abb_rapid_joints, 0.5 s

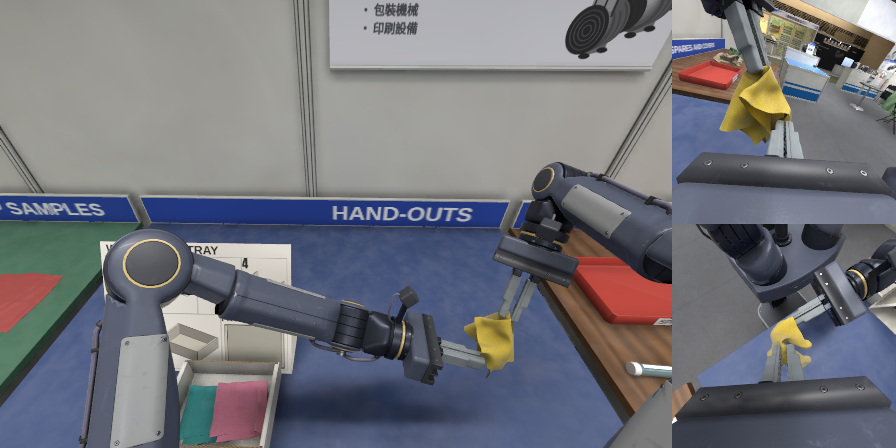R joints 16 25 8 74 -6 110 -151, 394 -297 1069, -49 34 -81, 54 84 2, 8. L joints -6 56 37 107 78 27 -134, 343 -236 1006, -16 -97 -19, -97 13 20, 2. Torso joints 484. Base. Camera 60 -1 1511, 80 0 -61, 0 -100 0
T_ROB_R: MoveAbsJ [16.4,24.5,8.1,74.3,-5.5,110.4,-151.2], vmax, fine, tool0;
T_ROB_R: g_MoveTo 7.7;
T_ROB_L: MoveAbsJ [-5.7,56.4,37.2,107.0,78.1,27.4,-134.3], vmax, fine, tool0;
T_ROB_L: g_MoveTo 1.5;
Set_torso [483.6];
Set_base [0.0,0.0,0.0];

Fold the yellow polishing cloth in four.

T_ROB_R: MoveAbsJ [17.8,26.1,7.0,72.0,-0.2,110.1,-145.9], vmax, fine, tool0;
T_ROB_R: g_MoveTo 5.3;
T_ROB_L: MoveAbsJ [-14.6,42.5,27.9,106.8,65.0,26.6,-115.4], vmax, fine, tool0;
T_ROB_L: g_MoveTo 0.0;
Set_base [0.2,0.0,0.0];
